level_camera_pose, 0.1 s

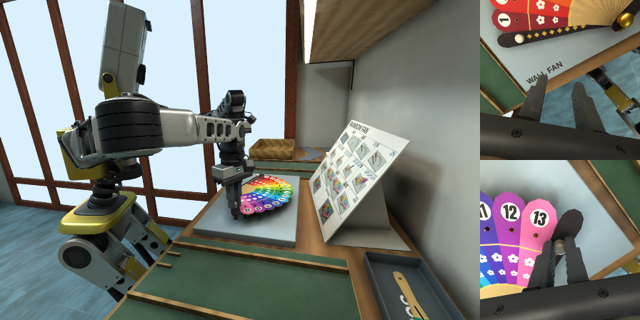R -28 293 581, 0 100 0, -72 0 -70, 14. L -19 213 875, 0 100 0, -86 0 -51, 32. Base. Camera 1186, -1 27 96, 100 4 0
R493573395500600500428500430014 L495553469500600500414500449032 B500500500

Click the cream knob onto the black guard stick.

R493573395500600500428500430000
